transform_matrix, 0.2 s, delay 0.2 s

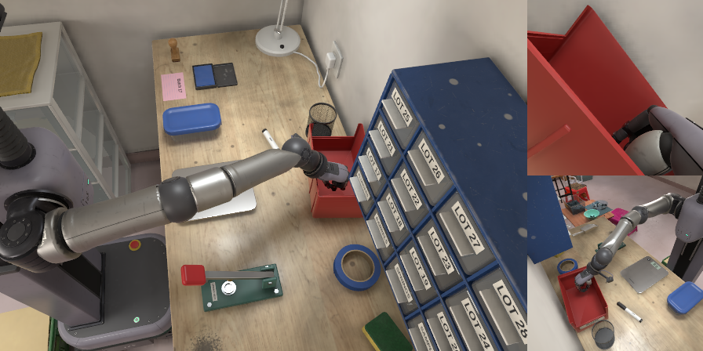R 743 -53 57, 14 -4 -99, 97 -20 14, 5, tips 13 25 104, 13 50 106, 6 37 57, -8 35 51. Camera 427 -519 909, 13 52 -84, 98 -20 3
matrix: 0.201 0.970 0.138 0.743 0.980 -0.197 -0.039 -0.053 -0.010 0.143 -0.990 0.057; gripper: 0.005; thumb: 0.013 0.025 0.104; index: 0.013 0.050 0.106; middle: 0.006 0.037 0.057; ring: -0.008 0.035 0.051

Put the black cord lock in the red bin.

matrix: 0.201 0.970 0.137 0.743 0.980 -0.198 -0.039 -0.053 -0.010 0.142 -0.990 0.057; gripper: 0.010; thumb: 0.013 0.022 0.104; index: 0.013 0.053 0.106; middle: 0.006 0.037 0.056
